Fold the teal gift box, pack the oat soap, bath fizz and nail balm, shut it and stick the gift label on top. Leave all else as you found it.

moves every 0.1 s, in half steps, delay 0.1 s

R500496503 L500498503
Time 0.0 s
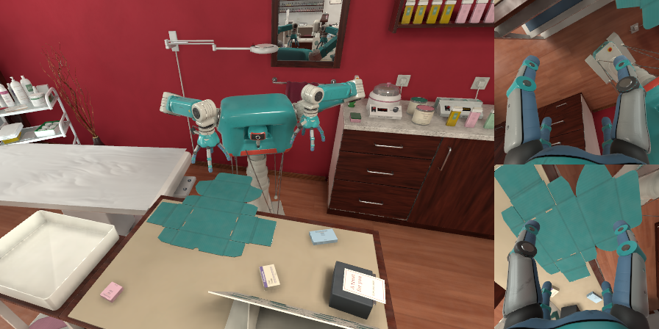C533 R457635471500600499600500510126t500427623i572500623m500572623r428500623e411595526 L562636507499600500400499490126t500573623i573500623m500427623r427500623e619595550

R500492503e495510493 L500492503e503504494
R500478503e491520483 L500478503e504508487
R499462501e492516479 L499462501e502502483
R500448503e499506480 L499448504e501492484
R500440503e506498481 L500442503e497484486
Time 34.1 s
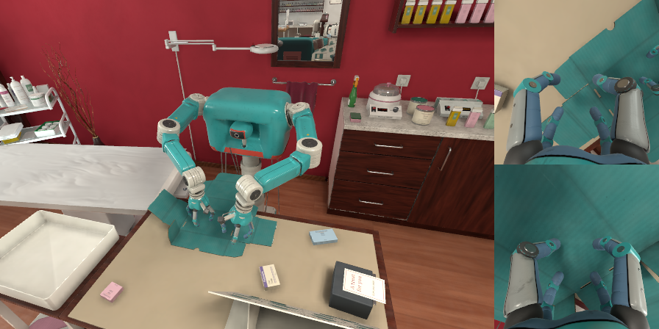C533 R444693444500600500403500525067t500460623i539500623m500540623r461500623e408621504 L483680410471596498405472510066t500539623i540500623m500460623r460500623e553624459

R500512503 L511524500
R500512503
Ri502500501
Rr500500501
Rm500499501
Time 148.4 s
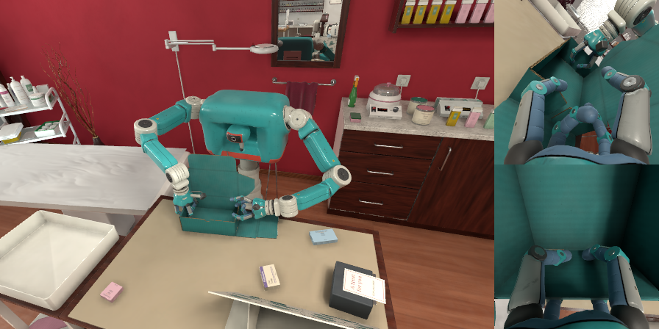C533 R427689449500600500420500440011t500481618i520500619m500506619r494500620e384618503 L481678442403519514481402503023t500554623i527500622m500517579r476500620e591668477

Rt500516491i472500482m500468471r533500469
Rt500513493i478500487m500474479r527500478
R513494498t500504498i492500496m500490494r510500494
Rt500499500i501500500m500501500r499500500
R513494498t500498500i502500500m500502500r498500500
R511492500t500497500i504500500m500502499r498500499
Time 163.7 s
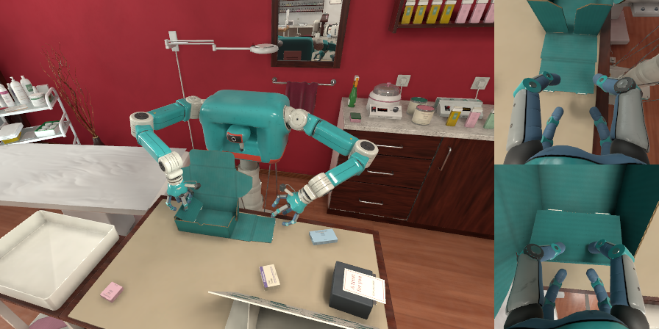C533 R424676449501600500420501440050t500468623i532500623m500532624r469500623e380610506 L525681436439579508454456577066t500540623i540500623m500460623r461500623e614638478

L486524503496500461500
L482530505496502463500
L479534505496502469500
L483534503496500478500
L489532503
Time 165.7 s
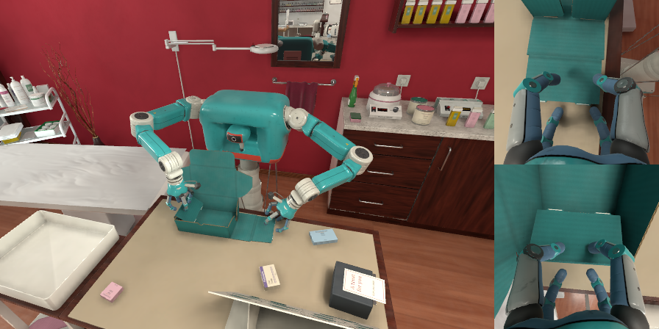C533 R424676449501600500420501440050t500468623i532500623m500532624r469500623e380610506 L519691437437577509455455577067t500540623i540500623m500460623r461500624e610645477

L506490503507500537500
L504482501506500532500
L506474500504500531500
Rt500501500i500500501 L503472500503498530500m500500499r500500499
L501470501503498530500
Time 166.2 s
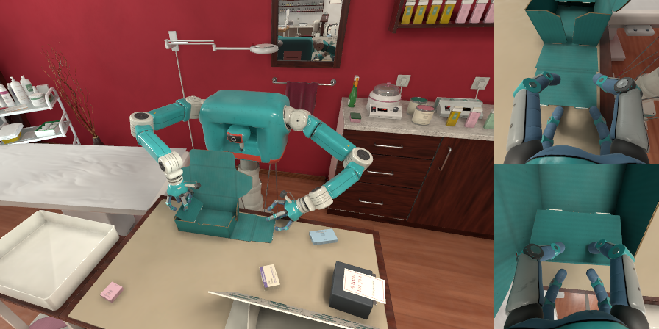C533 R424676449501600500420501440050t500468623i532500623m500532624r469500623e380610506 L520686437417555511471441575066t500540623i540500623m500460624r461500624e613651484

L499470501504500528500e501520517
L496472502504500528500
L490474502504500525500
L485476502502500524500
L480476504502500521500
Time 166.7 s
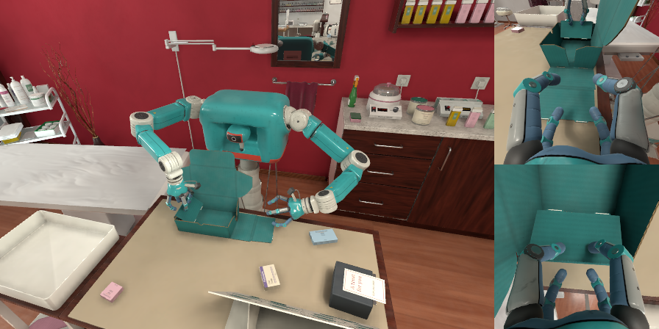C533 R424676449501600500420501440050t500469623i532500624m500532624r469500623e380610506 L517678437406533513486433573066t500540623i540500623m500460623r461500623e612658488

L479480505502500518500
L485486502500500511500
Rt500500499i500500499
L499496501
Rt500499500
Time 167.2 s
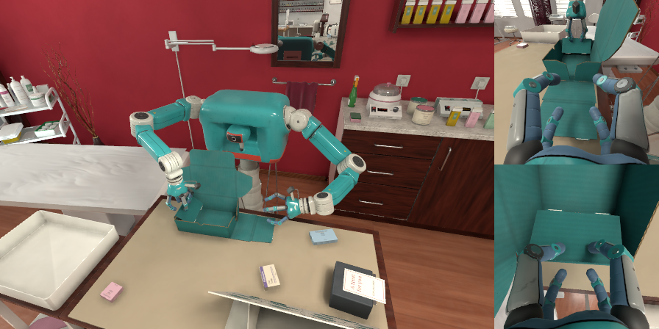C533 R424676449501600500420501440050t500468623i532500623m500532624r469500623e380610506 L514675438404525513492431572066t500540623i540500623m500460623r461500623e610661488

Rt500500501
hold
L507500501500500492500
L517502499498500476500
L523504499496500466500
L524504498494500462500
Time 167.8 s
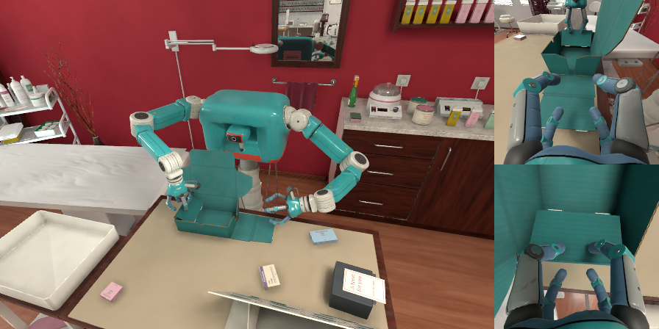C533 R424676449501600500420501440050t500468623i532500623m500532624r469500623e380610506 L517677437409539512482434573066t500540623i540500623m500460623r461500623e613655486

L524504498494500462500
L525504499496500461500
L525504499496500461500
L524504498494500462500
Rt500500499 L517508499494502462500
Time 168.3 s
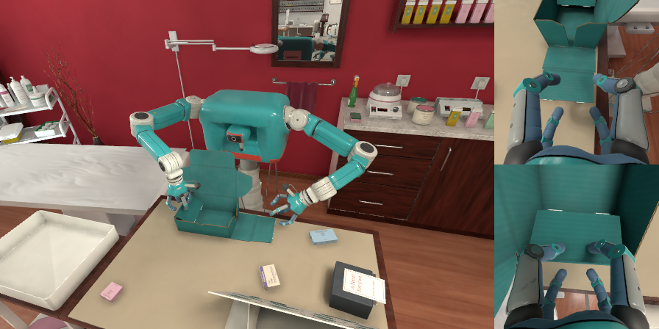C533 R424676449501600500420501440050t500468623i532500623m500532624r469500623e380610506 L525680436431571509459450576066t500540623i540500623m500460623r461500623e615640481

L506514500496500461500
L493520502496500461500
L483524503494500462500
L480528504494500465500
L479534505496500469500
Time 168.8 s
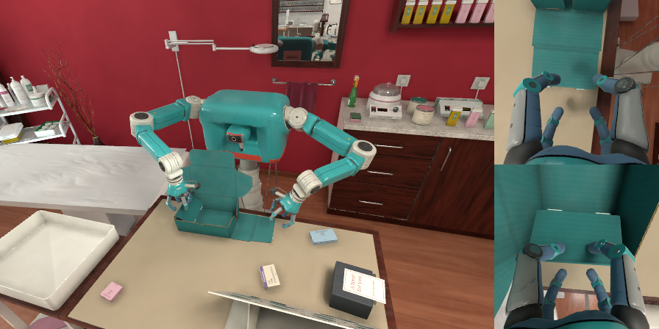C533 R424676449501600500420501440050t500468623i532500623m500532624r469500623e380610506 L523686436457590506446469578066t500540623i540500623m500460623r461500623e608637472

Rt500500501i500500501 L485536505498500476500
L492532503
L496522502
L497510503
hold
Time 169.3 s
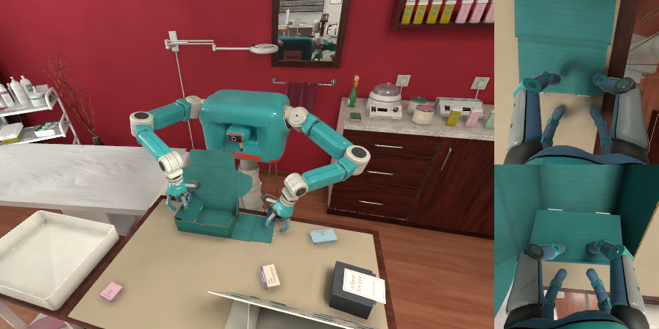C533 R424676449501600500420501440050t500468623i532500624m500532624r469500623e380610506 L521693437467594505443476578066t500540623i540500623m500461622r461500622e602639468

Lm500499501
hold
Ri500500499 L499506501500502503500r499500501
L485496486500508503500
L472484466501516501500
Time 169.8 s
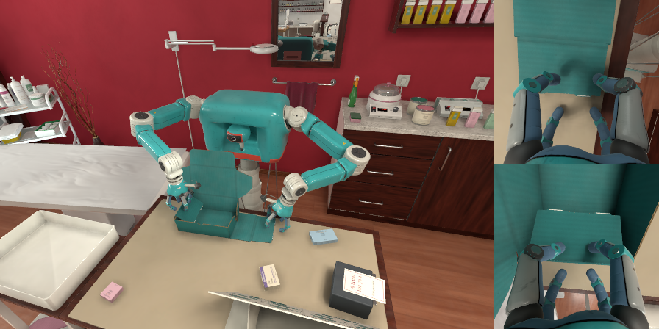C533 R424676449501600500420501440050t500468623i532500623m500532624r469500623e380610506 L520692436467594505444476580066t500540623i540500623m500461623r460500623e601639467

L473492467501514501500m500499501
L487510485500508503500r501500500
Rt500501499 L499514499m500501500
hold
Rt500501499
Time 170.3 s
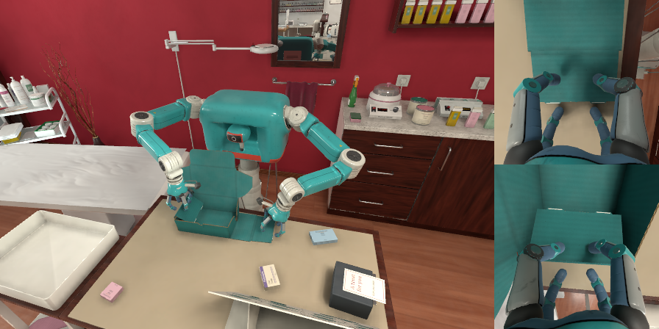C533 R424676449501600500420501440051t500468623i532500623m500532624r469500623e380610506 L516693431467594508450476583066t500540623i540500623m500461623r460500623e596641464

hold
Ri500500501 L499508501m500499500
L490508505500500497500
Rt500501500 L480506506500500494500
L475504507500500497500m500499501
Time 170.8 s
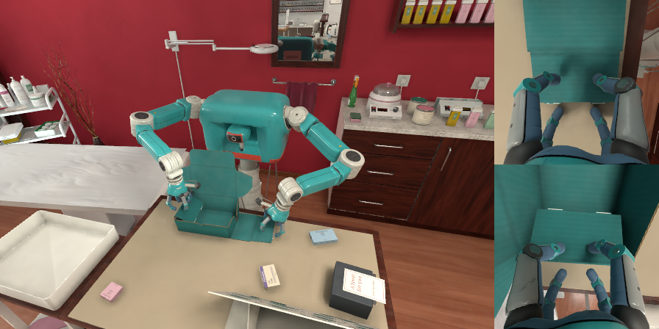C533 R424676449501600500420501440050t500469623i532500623m500532624r469500623e380610506 L514693432471595507449478583067t500540623i540500623m500460622r459500623e594641463

L480504506m500500501r502500501
L489502506503500514500
Rt500499500 L499498504507502531500m500501501
L504498504509500538500
L506498503510500539500m500502501
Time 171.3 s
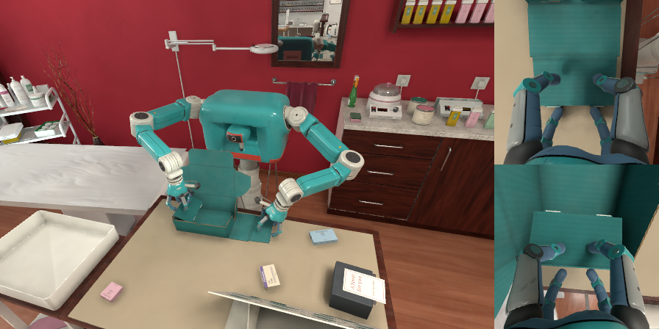C533 R424676449501600500420501440050t500468623i532500623m500532624r469500623e380610506 L513692432456589510454468583068t500540623i540500623m500459623r460500623e598643466

L506498503510500539500
L506498503510500539500m500502501r502500500
L506496503509500538500
L506490503508500535500
Rm500500499 L504484501508500532500r499500500
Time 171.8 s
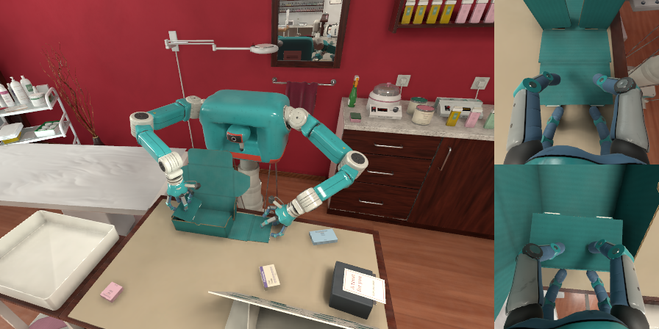C533 R424676449501600500420501440051t500468623i532500623m500532624r469500623e380610506 L515689432428567517469447579067t500540623i540500623m500460624r461500624e604649474

L504476501507500531500
Rm500499499 L503472503505500530500
L501470501505500530500m500501499
Ri499500499 L500472500507500528500m500500499
Rm500498499 L496472502507500528500
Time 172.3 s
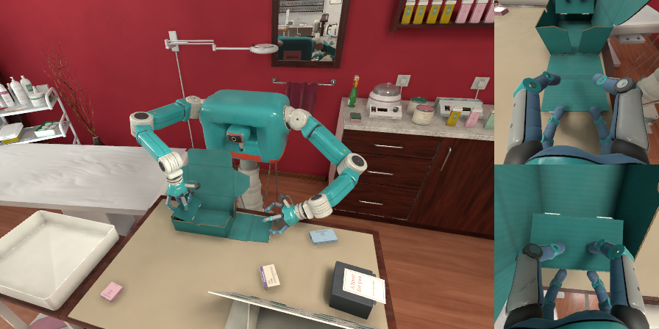C533 R424676449501600500420501440052t500468623i532500623m500533623r469500623e380610506 L514682431413544520485436575066t500540623i540500623m500461623r461500624e605655479

L492474503507500525500
Rm500498500 L487474505505500524500
Rm500498500 L483476506505500521500
L479480508504500520500
L485486505502500513500
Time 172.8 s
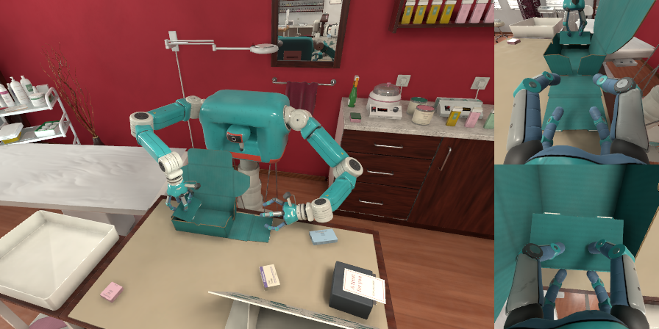C533 R424676449501600500420501440051t500468623i532500623m500532623r469500623e380610506 L511676432406526521497431572066t500540623i540500623m500461623r461500624e602662481

Rm500498500
L499496501
Ri500500501m500497500
hold
L508500500498500487500
L520502496493500472500
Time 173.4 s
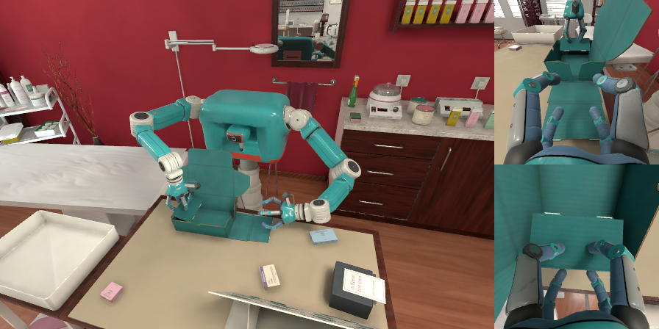C533 R424676449501600500420501440051t500468623i531500623m500532623r469500623e380610506 L510676433406525521498431572066t500540623i540500623m500461623r461500624e602661480

L525502496490500464500
L525502496491500462500
L525504496491500462500
L525504496491500462500
L525504496491500462500
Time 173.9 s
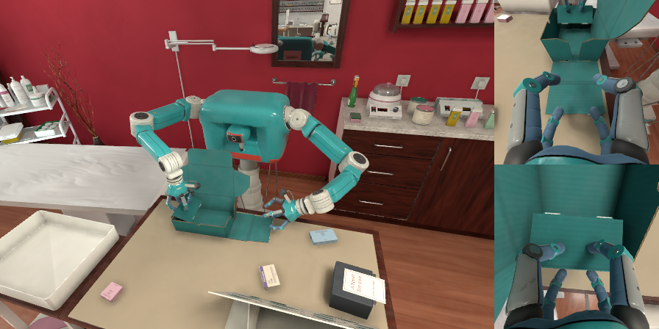C533 R424676449501600500420501440050t500468623i531500623m500532623r469500623e380610506 L516678431420557518476441578066t500540623i540500623m500461623r461500624e607648476

L525504496491500462500
L514508499491500462500
L501514501491500462500
L490520502491500462500
L483526503491500462500
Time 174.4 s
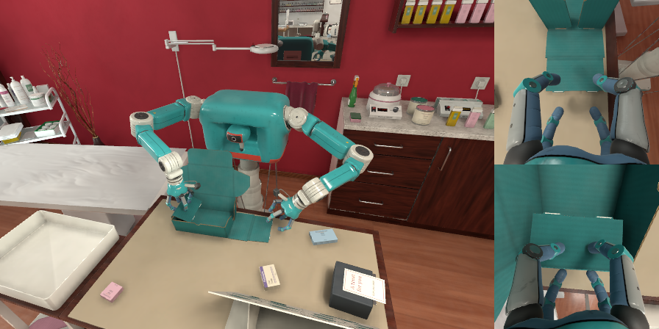C533 R424676449501600500420501440050t500468623i531500623m500532623r469500623e380610506 L520683430447584512457462582066t500540623i540500623m500461623r461500624e604639470

Ri501500499m500498499 L480530506493500466500
L480534506495500470500
L486534506496500480500
Ri501500500 L492530503
L497518503
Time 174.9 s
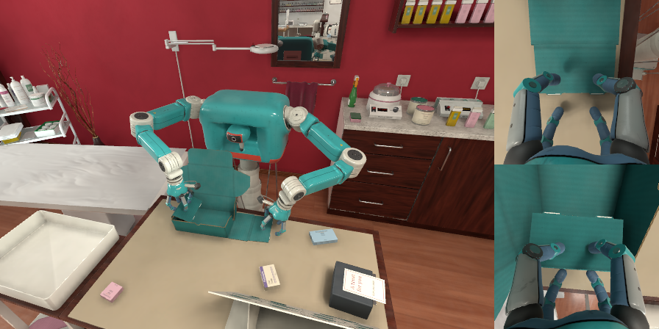C533 R424676449501600500420501440050t500468623i532500622m500531623r469500623e380610506 L516692431467594508450475583066t500540623i540500623m500461623r461500624e596640464

Ri500500501
L500508503
Rm500499500
Lm500499501
L500502503t500505500i505500500m500494501r494500500
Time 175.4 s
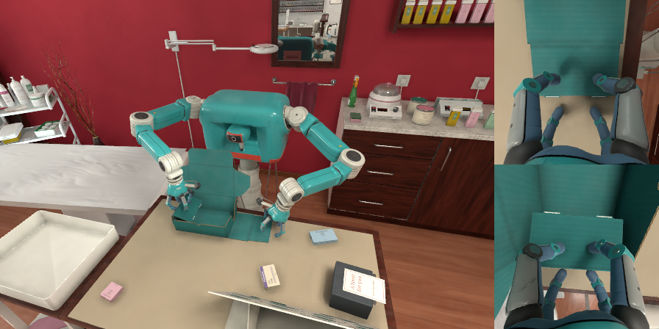C533 R424676449501600500420501440050t500468623i532500623m500531623r469500623e380610506 L516693431468594508450476583066t500540623i540500623m500461623r460500623e596640464

Ri499500500 L497480503t500513500i514500500m500483500r484500500
L494458503503498506500t500513500m500480500r481500500
L486448503511490518500m500487500r489500500
Rm500500501 L476458508520482529500m500497500r497500500
L471466508524478533500m500502500r502500500
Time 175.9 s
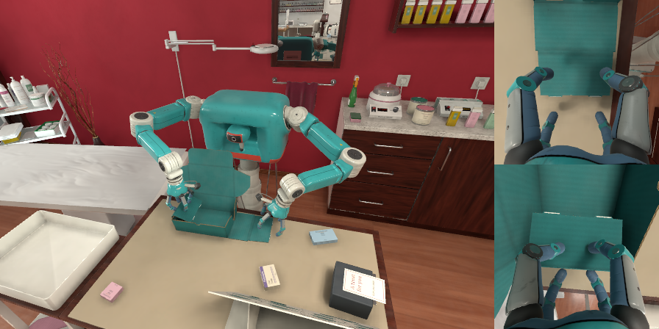C533 R424676449501600500420501440050t500468623i532500623m500531623r469500623e380610506 L514685432459591511448467579096t500553623i552500623m500444623r444500623e597639464

L466470507525478534500
L465472508525478534500
Rm500500499 L464472510525476534500
L465472508525476534500
L464474510527478536500
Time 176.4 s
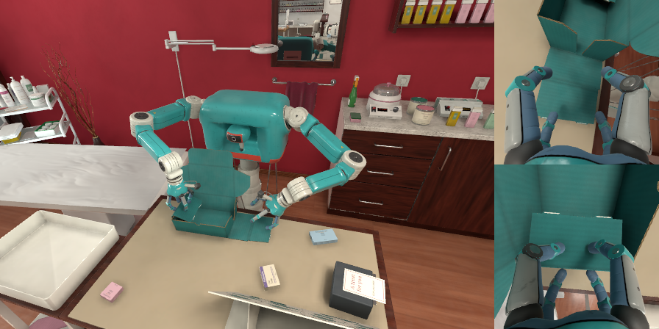C533 R424676449501600500420501440050t500468623i531500623m500531623r469500623e380610506 L504677434431570519449434556095t500554623i553500623m500446623r446500623e599646468

L459480512530480533500
L455484513534484531500
L454486512535486530500
Ri501500500 L452488513535486530500
L450490513535486530500
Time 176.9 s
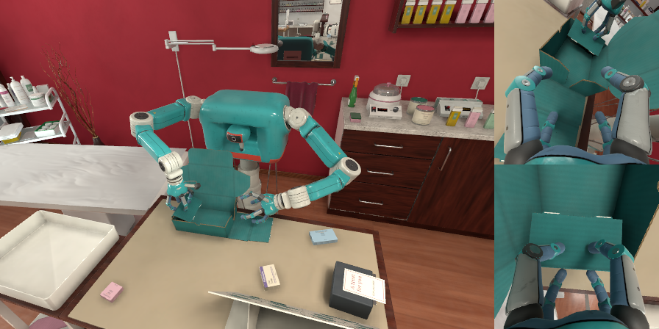C533 R424676449501600500420501440050t500468623i531500623m500532623r469500623e380610506 L490672437410536522468408521095t500554623i553500623m500446623r446500623e594658472

L455492513532488527500
L473492508520492516500
hold
L500496503
hold
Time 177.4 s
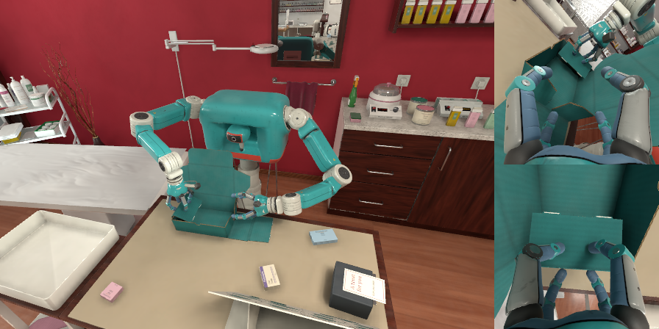C533 R424676449501600500420501440050t500468623i532500623m500532623r469500623e380610506 L484670438405521521479402504095t500554623i553500623m500446623r446500623e590665474

Lm500511500
Lm500516501
Lm500507503
Lm500517498
Lm500518497
